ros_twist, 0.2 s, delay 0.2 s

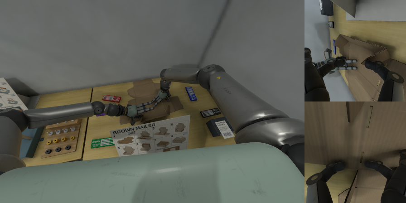R 610 -150 783, 1 -1 -100, -36 93 -2, 43, tips 0 -32 129, 23 102 129, 0 29 130, -23 101 130. L 450 16 879, 13 -77 -62, -11 61 -78, 44, tips 0 31 129, 23 -103 129, 0 -30 130, -23 -102 129. Base. Head -6 57. Camera 120 -6 1538, 54 -5 -84, -10 -100 0

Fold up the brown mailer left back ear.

right_twist: {linear: {x: 0.000, y: 0.000, z: 0.000}, angular: {x: 0.00, y: 0.00, z: 0.00}}
right_gripper: {position: 0.058}
right_thumb: {thumb_x: 0.000, thumb_y: 0.000, thumb_z: 0.000}
right_index: {index_x: 0.000, index_y: 0.014, index_z: -0.009}
right_middle: {middle_x: 0.000, middle_y: 0.000, middle_z: 0.000}
right_ring: {ring_x: 0.000, ring_y: 0.000, ring_z: 0.000}
left_twist: {linear: {x: 0.109, y: 0.105, z: -0.004}, angular: {x: 0.55, y: 0.10, z: 0.01}}
left_gripper: {position: 0.044}
left_thumb: {thumb_x: 0.000, thumb_y: 0.005, thumb_z: 0.000}
left_index: {index_x: 0.000, index_y: 0.000, index_z: 0.000}
left_middle: {middle_x: 0.000, middle_y: 0.000, middle_z: 0.000}
left_ring: {ring_x: 0.000, ring_y: 0.000, ring_z: 0.000}
cmd_vel: {linear: {x: 0.000, y: 0.000}, angular: {z: 0.00}}
head: {pan: 0.00, tilt: 0.00}
